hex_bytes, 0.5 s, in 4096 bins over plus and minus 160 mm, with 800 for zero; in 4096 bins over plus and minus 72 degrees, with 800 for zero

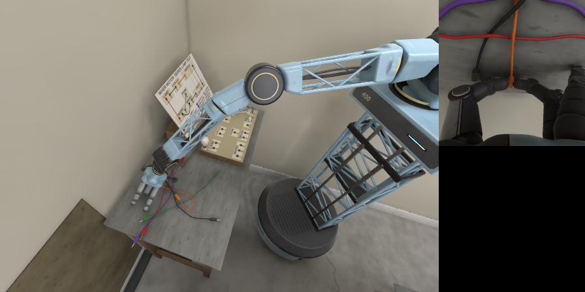R -298 917 449, -44 90 1, -15 -6 -99, 6, tips 0 -18 157, 30 118 163, 0 11 159, -30 106 170. Base. Camera 1732, 5 79 61, 100 -6 0

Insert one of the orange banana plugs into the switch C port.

77B8146EE800800800FFF8007CB81E80078385280085683980079E832800800800
